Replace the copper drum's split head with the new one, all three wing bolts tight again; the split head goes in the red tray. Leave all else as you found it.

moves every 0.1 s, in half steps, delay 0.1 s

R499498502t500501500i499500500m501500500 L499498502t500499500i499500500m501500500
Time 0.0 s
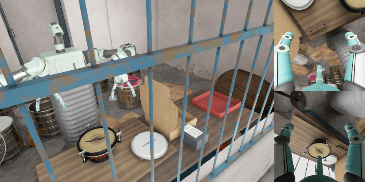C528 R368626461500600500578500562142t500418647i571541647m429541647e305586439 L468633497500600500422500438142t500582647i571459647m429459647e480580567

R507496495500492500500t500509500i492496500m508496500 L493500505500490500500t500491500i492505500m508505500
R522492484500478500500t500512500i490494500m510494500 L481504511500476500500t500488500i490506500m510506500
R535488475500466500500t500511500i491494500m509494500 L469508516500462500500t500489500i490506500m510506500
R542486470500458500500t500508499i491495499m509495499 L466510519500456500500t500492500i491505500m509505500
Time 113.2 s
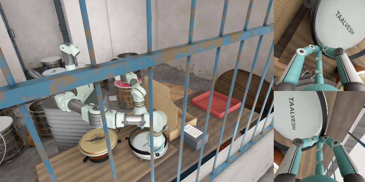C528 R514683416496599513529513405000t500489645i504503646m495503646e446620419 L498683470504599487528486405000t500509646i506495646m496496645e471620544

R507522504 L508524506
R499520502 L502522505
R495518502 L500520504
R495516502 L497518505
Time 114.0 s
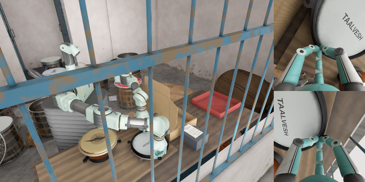C528 R516690416496599513529513405000t500489645i504502646m495503646e448624422 L499690470504599487528486405000t500509646i506495646m496496645e471625544

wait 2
Rt500520488i474485478m525486479 Lt500478487i476515480m524516479
R495492502t500507496i490494494m509495494 L496492503t500492496i491506494m509506494
R495490502t500499500i501500500m499500500 Lt500501500i501500500m499500500
R494486504t500498500i502501500m498501500 L495488504t500502500i502499500m498499500
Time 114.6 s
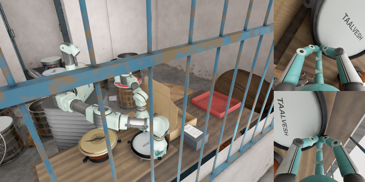C528 R516690416496599513529513405000t500488646i505502646m494503646e448624423 L499690470504599487528486405000t500510647i506496646m496496646e471625544

R493478505t500497500i503502500m498502500 L497478505t500503500i503498500m497498500
R493470505t500492501i508506500m493506500 L498468504t500504499i503498499m497498499
R494462504t500489501i512508500m489507500 L499460502t500511500i510494500m488494500
R494460504t500493501i511507501 L496460503i510495501
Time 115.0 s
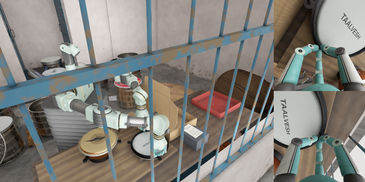C528 R516686416496599513529513405015t500481646i511506646m488507646e448622422 L499686470504599487528486405011t500516646i511493645m491493645e471622544

R494470504i508505501 L496470503m490495501
R494482504
Rm498501500 Lm497499501
hold
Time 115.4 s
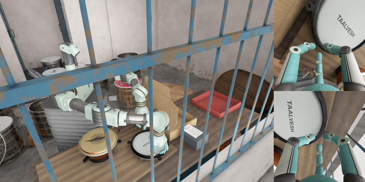C528 R516682416496599513529513405028t500478647i519511647m481511646e448620422 L499682470504599487528486405028t500523647i519489647m482488646e471620544

hold
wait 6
R491496504
hold
hold
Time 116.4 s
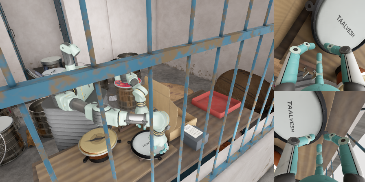C528 R515682416496599513529514405029t500478647i519511647m480511646e447620421 L499682470504599487528486405029t500523647i519489647m481488647e471620544

hold
hold
R495474504 L496474503e496494494
R495450504 L496450503e496482495
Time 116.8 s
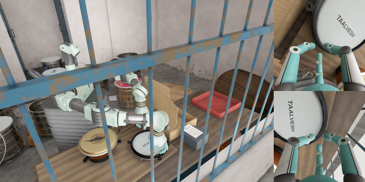C528 R515681416496599513529514405029t500478647i519511647m480511646e447619421 L499681470504599487528486405029t500523647i519489647m481488647e471620544

R495418504 L496418503
R491402504500502500500 L494402504
R478396504501504498500 L487396500500502500500
R460404504503508499500 L475406496500508500500
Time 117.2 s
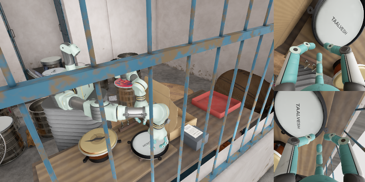C528 R514665417497599513528514405029t500478647i519511647m480511646e447611421 L499665470504599486527486405029t500523647i519489647m481488647e470611544

R433434504503514499500 L458434490497514501500
R412466505504520500500 L444464487496520503500
R396490505505524498500 L434488484495522502500
R385496504505526498500 L428498483495526502500
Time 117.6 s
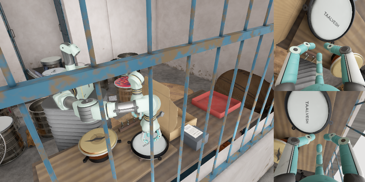C528 R500659417499599516517515403029t500478647i519511647m480511646e432607407 L489659467502599484517484403029t500523647i519489647m481489647e469606545

R378496505508528497500 L422500481494528504500
R373496507507528499500 L421498480494530504500
R373498507507530499500 L419498479492528503500
R373498507507530499500 L419498479493528501500
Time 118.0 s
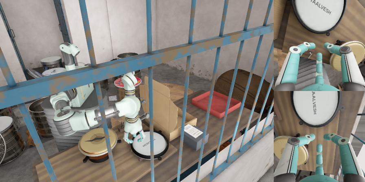C528 R479659418504598519500519402029t500478647i519511647m480511646e411611393 L476659464497598481500481402029t500523647i519489647m481489647e470607545

R373498507509530500500 L419498479493528501500
R373498507509528500500 L421498480493530501500
R374498505511528501500 L419498479490530502500
R374498505511528501500 L421498480490530502500e496520487
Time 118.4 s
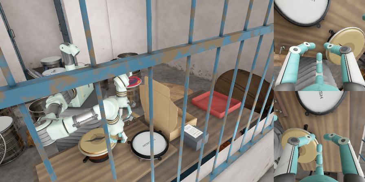C528 R461659419508597522486523404029t500478647i519511647m480511646e390616386 L464659460494597478486477404029t500523647i519489647m481489647e469608544

R376498506511528501500 L419498479490528502500e494522481
R376498506509528500500 L419498479491528500500
R376498506509528500500 L419496479491528500500
R376498506510528503500 L422498481489528499500
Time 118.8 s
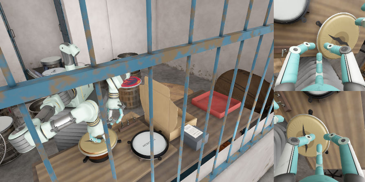C528 R440659420512596526470529409029t500478647i519511647m480511646e368621385 L451659456489596474470472409029t500523647i519489647m481489647e468610541

R390502505510524503500 L430502482491524500500
R415508504508520502500 L446510486494520499500
R446512504 L466512492496512500500
R473508504502506501500
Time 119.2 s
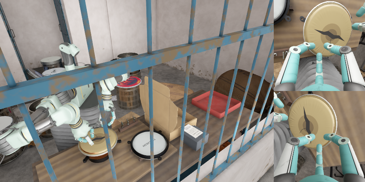C528 R424661420515594529459533415029t500478647i519511647m480511646e350626388 L441661453486595471459468415029t500523647i519489647m481489647e467613538

L493502501
hold
hold
hold
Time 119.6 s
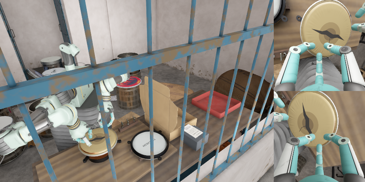C528 R423661420515594529458533415029t500478647i519511647m480511646e349626388 L440661453486595471458468415029t500523647i519489647m481489647e467613538

hold
hold
R502498501
hold
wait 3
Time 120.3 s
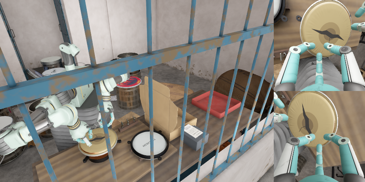C528 R424661420515595529458533415029t500478647i519511647m480511646e349626388 L440661453486595471458468415029t500523647i519489647m481489647e467613538

Lt500511500i511494500m489494500
Li518490504m482490504
Li518490504m482490504
Li518489502m482489502
Li519489500m481489500
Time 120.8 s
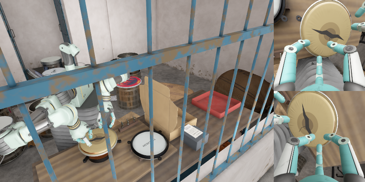C528 R424661420515595529458533415029t500478647i519511647m480511646e349626388 L440661453486595471458468415068t500534647i539477650m460477650e467613538

Li519489499m481489499
Li517490498m483490498
Li513492498m486492498
Li511494498m489494498
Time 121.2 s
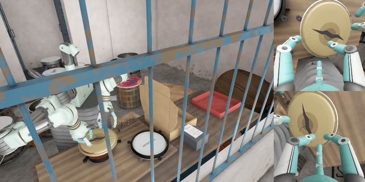C528 R424661420515595529458533415029t500478647i519511647m480511646e349626388 L440661453486595471458468415098t500534647i559466649m440465649e467613538

Li508496499m492495499
Li507496499m493496499
Li506497499m493496498
Li506497499
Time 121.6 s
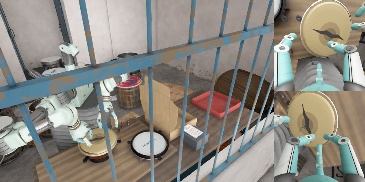C528 R424661420515595529458533415029t500478647i519511647m480511646e349626388 L440661453486595471458468415110t500533647i567462648m432460648e467613538

Li504497499
Rt500488500i511506500m488507501
Ri518510504m482511504 Li501499500
Rt500490500i518510504m482511504
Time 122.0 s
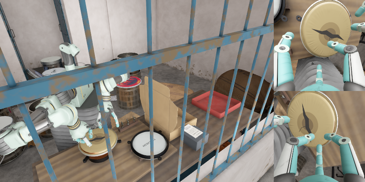C528 R424661420515595529458533415053t500468647i530517649m469518649e349626388 L440661453486595471458468415116t500534647i571459647m429459646e467613538

Ri518511502m482511502
Ri519511500m481511500
Ri519511499m481511499
Ri517510498m484509498
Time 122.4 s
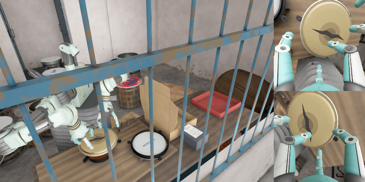C528 R424661420515595529458533415087t500466647i552530650m447531650e349626388 L440661453486595471458468415116t500534647i571459647m429459646e467613538

Ri514508498m487507498 Lt500499500
Ri511506498m490506498
Ri508505499m492504499
Ri507504499m494504499
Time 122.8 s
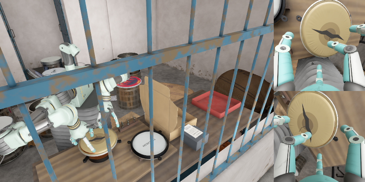C528 R424661420515595529458533415106t500466647i565537648m435537648e349626388 L440661453486595471458468415115t500533647i571459647m429459646e467613538

Ri506504499m494503499
Ri505503499m495503499
Rm496502499
R497500501 L498500504
R496512503 L497514505
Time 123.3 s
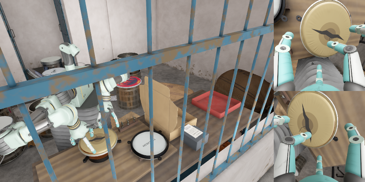C528 R424661420515595529458533415115t500466647i571541647m429541647e349626388 L440661453486595471458468415115t500533647i571459647m429459646e467613538

R496528503 L496530507500502500500
R495540504 L496542507
R495544504t500501500 L497544505
R496542503500500500500 L498542504
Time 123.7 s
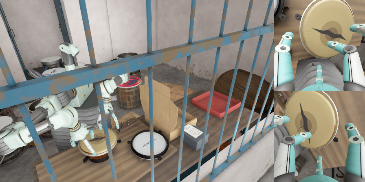C528 R423666420515595529458533415116t500466647i571541647m429541647e347626389 L440667454485595471458468415115t500533647i571459647m429459646e468617538

R498538504e495508502 L498540504
R501528507e500508500 L496530498
R503518513 L493520492
R505508516 L491506487
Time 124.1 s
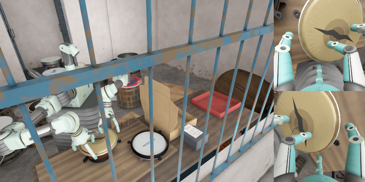C528 R423673421515594529458533416115t500467647i571541647m429541647e347627389 L439674453485595471458468415115t500533647i571459647m429459646e467621538

R506502519 L489502486
R506498519 L491498487
R506496519 L491498487
R506496519 L491496487
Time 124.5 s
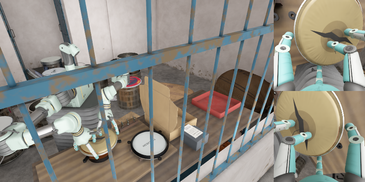C528 R424674423515595529458533415115t500467647i571541647m429541647e349627388 L438674451485595471458468415116t500533647i571459647m429459646e466621535

R506496519 L489496486m500501501
Ri499497500m501497501 Li498503500m502504502
Ri497493502m503494503 Li498506501m504508504
R501496507i496490502m506489504 Li497509502m508513506
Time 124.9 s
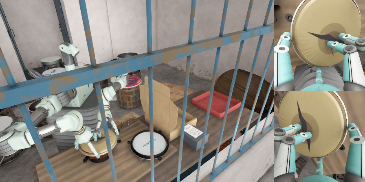C528 R425674425515595529457532415121t500467647i573545645m427545645e350627388 L437674449486595472458468415121t500533647i573455645m426455644e465621533

Ri494486504m509485506 Li495514503m509514506
Rt500501499i492483505m511481506 Li492517505
R501498507 Lt500499499i490519506
hold
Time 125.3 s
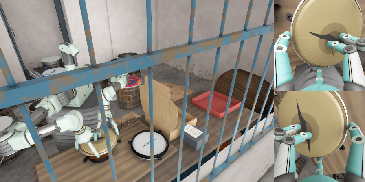C528 R425674425514595528457532415118t500468646i574542645m427543646e350627388 L438674449486595472458469415119t500532646i574459645m426457646e465621534

hold
R502486510 L491486495i496500502
R502476510 L491476495i494499503
R502466510 L492464494i491499503
R501458512 L496458495t500501500i488504505e495488493
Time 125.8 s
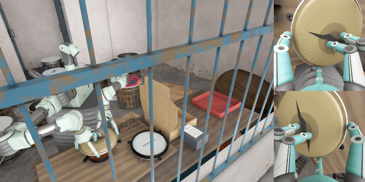C528 R425672425514595528457532415118t500468646i574540645m427542646e351626388 L437672449486595472457469415120t500532646i573454645m426456645e465619534

R503440513 L496442498i488509505e494474495
R505422516 L498424504i490514505e495462497
R512408529 L505406516
R522396545 L513394531
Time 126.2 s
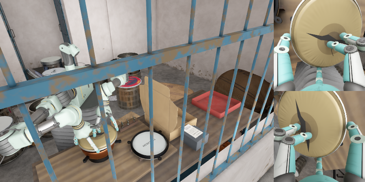C528 R426663426514595528457532415117t500468646i574539646m427541646e355625387 L438663450486595472457469415121t500532646i572454645m424456645e465613534

R532394561 L523392548
R541394570503498499500 L529394557
R542396575 L532394561
R542396575 L531394563497500501500
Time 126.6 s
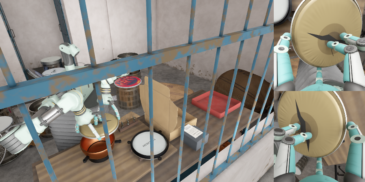C528 R432644435514595529458532415117t500468646i574539645m427541646e371618385 L444644460486595472458469415121t500533646i572454645m424456645e468601544

R542396575501498498500e610430513 L531396563497498501500
R541398577 L533398564
R544400581 L533400566
R547402584503498499500 L536402570
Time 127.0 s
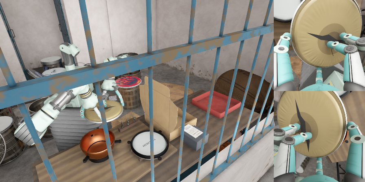C528 R439627447513595528458531415117t500468646i574540645m427541646e389606387 L451627471487595472459469414121t500533646i572455645m424455645e469591555

R550406586 L539406574497500501500
R551410589 L541408575e496456561
R552414592 L541412577
R553418594 L542416580497500501500
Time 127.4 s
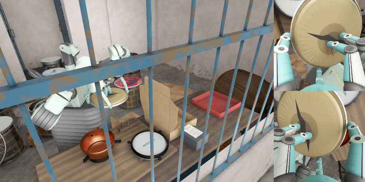C528 R447612460513595528459531414117t500468646i574540645m427541646e405593395 L459612484486595471459468414121t500533646i572455645m424455645e468582566

R555420595502498496500i496502502m503500501 L543420583
R556422598t500499500i493503502m504500501 L545422584
R556422598i490503503m506498502 L547422584
R555422595i487496505m508491504 L548422587498498499500
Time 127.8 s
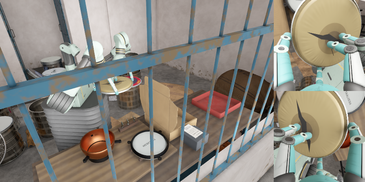C528 R456601473513595528460531414122t500468646i573547644m426548644e419582408 L467601496486595471459468414119t500533646i572457646m425458645e466575578

R553424594503498499500i487491506m510484506 L546422586
R552426592i489490506m511484506 L545426584
R545436579 L537436573
R536448566 L527448557
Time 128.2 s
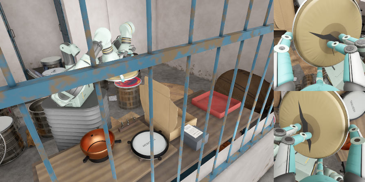C528 R466588488513595529461531414122t500467646i572548645m426546644e427571423 L477588512486595471460468414119t500533646i571458646m424458645e461567586

R521468542 L512466533
R511484523
hold
hold
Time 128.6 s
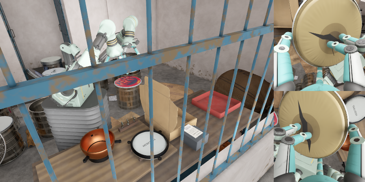C528 R468584493513595529461532414121t500467646i572547645m426545644e429568428 L480584517487595471460468414119t500533646i571458646m424458645e459565587

hold
hold
hold
B501501499
B503505497
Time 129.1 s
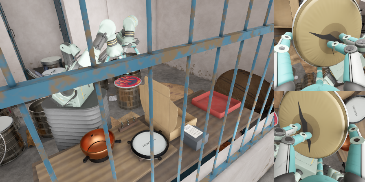C528 R468584493513595529461532414121t500467646i572547645m426545644e429568428 L480584517487595471460468414119t500533646i571458646m424458645e459565587

B507511493
B511517490
L498498504497500501500 B515523486
B519529483
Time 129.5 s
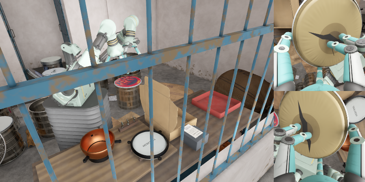C528 R471584495514595529459532415121t500467646i572547645m426545644e431568432 L483584519486595471458468415119t500533646i571458646m424458645e465565591

B522535479
B526539476
B529543473
B532547471
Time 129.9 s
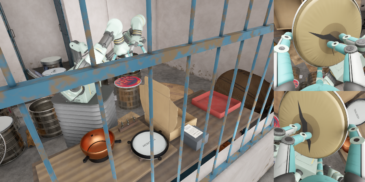C528 R480584502516595528454532417121t500467646i572547645m426545644e437568442 L494584526484595472453468418119t500533646i571458646m424458645e481565598

B534551469
R503498508 B537555467
B539558465
B541560463
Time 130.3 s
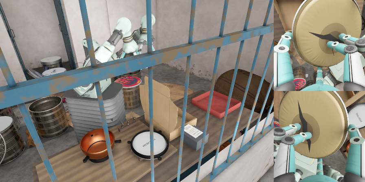C528 R497584513519595526446532422121t500467646i572547645m426545644e446568456 L512584534481595474445468423119t500533646i571458646m424458645e505565607

B542561462
B543563461
B543564461
B543564460
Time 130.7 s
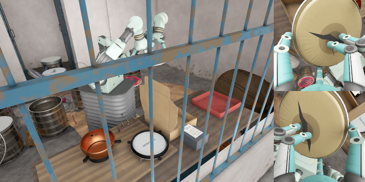C528 R513584521521595524438532428121t500467646i572547645m426545644e458568471 L531584541479595476438468429119t500533646i571458646m424458645e534565614

B543563461
B543562462
B542561463
B540559463
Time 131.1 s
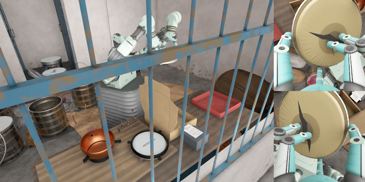C528 R535584529524595521430532436121t500467646i572547645m426545644e472568485 L555584547476595479429468437119t500533646i571458646m424458645e563565619

B538557465
B536554467
B533550469
B531546472
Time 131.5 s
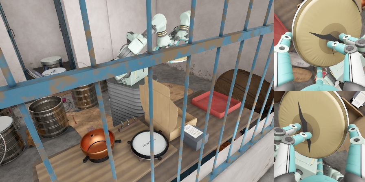C528 R550584533525595519425532443121t500467646i572547645m426545644e485568495 L572584549474595481424468443119t500533646i571458646m424458645e589565620

B528541475
B525537478
B521532480
B517527484
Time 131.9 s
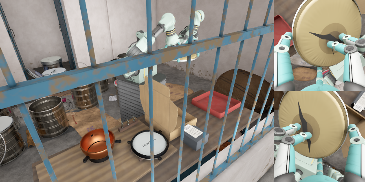C528 R565584535527595517420532449121t500467646i572547645m426545644e495568502 L587584549473595483420468449119t500533646i571458646m424458645e607565619

B513521487
L485496499 B509515491
B506509494
hold
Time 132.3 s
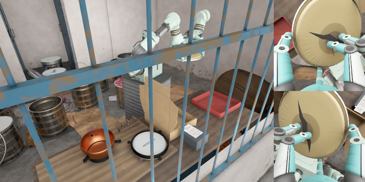C528 R569584536527595516419532451121t500467646i572547645m426545644e500567505 L592584550472595483419468451119t500533646i571458646m424458645e614565619

hold
hold
hold
hold
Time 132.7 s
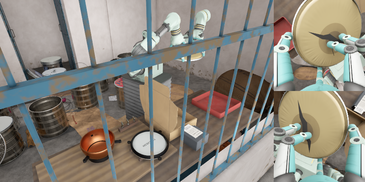C528 R569584536527595516419532451121t500467646i572547645m426545644e500568504 L592584549472595484419468452119t500533646i571458646m424458645e614565619

hold
R529500510 L517500506
R553502516 L541502512
R587506524 L573504519
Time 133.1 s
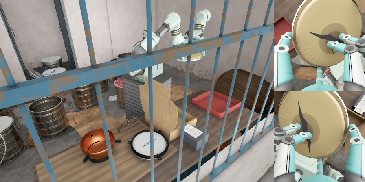C528 R572584536527595516419532451121t500467646i572547645m426545644e502567505 L595584550472595484419468452119t500533646i571458646m424458645e615565619

R612508530 L598506528497498501500
R627510533501498498500 L612508530
R631514533 L617510530
R629520532 L615516530500498500500
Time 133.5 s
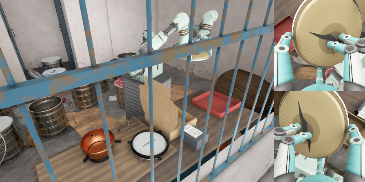C528 R588585539527595517419532450121t500467646i572547645m426545644e518566513 L611586553472595483419468451119t500533646i571458646m424458645e618566623

R625526532 L612524528
R621538530501500498500 L607534528498498499500
R618550529 L604546526
R613564529501498498500 L597560525497498501500
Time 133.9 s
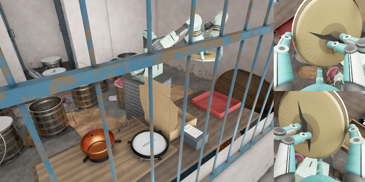C528 R611591544527595517420531449121t500467646i572547645m426545644e534568523 L634592558473595483420468450119t500533646i571458646m424458645e621568624

R604576529 L590574521
R591590524 L579588518
R579600522 L566596516
R565610518 L553606511
